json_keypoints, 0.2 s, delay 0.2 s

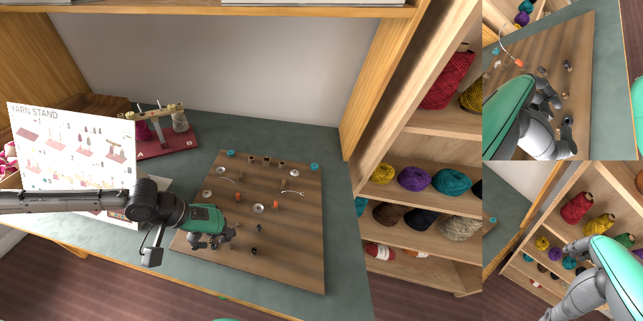R 352 -371 436, 0 0 -100, 100 0 0, 96, tips 15 -12 123, 21 106 124, 4 106 125, -13 107 122, -28 104 102. L 303 137 23, -7 -3 -100, -45 89 1, 15, tips 17 -25 107, 17 -68 108, 7 -43 74, -10 -40 66, -22 -39 59. Base. Head 12 39. Camera 126 18 508, 70 17 -70, 21 -98 -2
{"right": {"points": [352.1, -371.5, 555.5, 294.0, -370.8, 435.6, 410.0, -371.1, 435.5], "thumb": [14.9, -12.1, 123.0], "index": [21.1, 105.7, 124.2], "middle": [4.0, 106.4, 125.3], "ring": [-12.5, 106.7, 121.6], "little": [-28.1, 104.4, 102.2]}, "left": {"points": [311.9, 140.8, 142.4, 295.1, 153.0, 22.9, 310.9, 121.3, 22.6], "thumb": [17.2, -25.5, 106.7], "index": [17.4, -68.4, 108.1], "middle": [6.5, -43.4, 73.9], "ring": [-10.0, -40.2, 66.1], "little": [-21.8, -39.0, 59.3]}, "base": [0.0, 0.0, 0.000], "head": [0.214, 0.675]}

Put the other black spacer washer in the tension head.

{"right": {"points": [352.3, -371.5, 555.5, 294.2, -370.8, 435.6, 410.2, -371.0, 435.4], "thumb": [14.9, -12.0, 123.1], "index": [21.1, 105.6, 124.2], "ring": [-12.6, 106.7, 121.6]}, "left": {"points": [312.1, 142.3, 135.2, 295.4, 153.8, 15.7, 311.1, 122.2, 15.6], "index": [17.4, -67.7, 108.0], "middle": [6.5, -43.6, 73.3], "ring": [-10.0, -40.2, 65.4], "little": [-21.6, -39.0, 59.3]}, "base": [0.0, -0.1, 0.000], "head": [0.217, 0.675]}
